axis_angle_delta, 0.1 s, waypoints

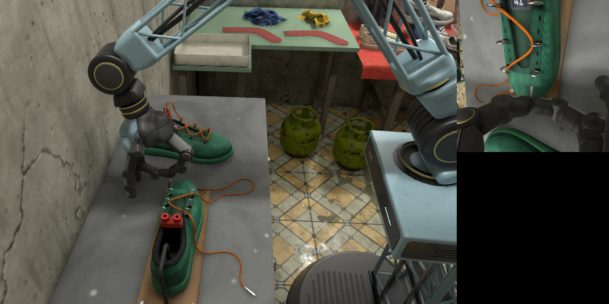R 675 102 99, -32 7 -94, 95 9 -32, 0, tips 0 -14 158, 30 95 176, 0 7 160, -30 98 176. Camera 481 700 701, 7 -75 -65, -99 -10 1

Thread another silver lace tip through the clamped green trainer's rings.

position: -0.5 0.0 -1.7; rotation: -0.08 -0.91 -0.40 0.5; gripper: 0.1; thumb: 0.0 0.3 -0.2; index: 0.0 0.0 0.0; middle: 0.0 -0.7 -0.4; ring: 0.0 0.0 0.0
